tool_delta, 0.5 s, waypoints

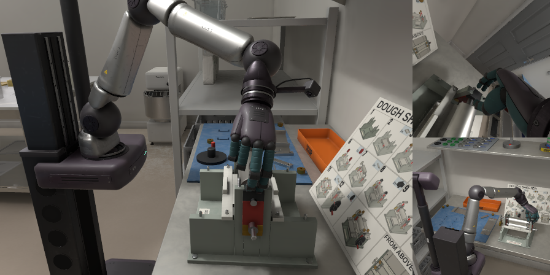R 81 266 500, -17 99 -4, -7 -5 -100, 29, tips 15 25 124, 24 68 125, 6 69 125, -10 40 65, -21 39 59. Base. Camera 439, -1 34 94, 100 2 0

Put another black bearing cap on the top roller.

R493472469498499491506t500497500i500503500m500503500r500500501l500500501 B499500500
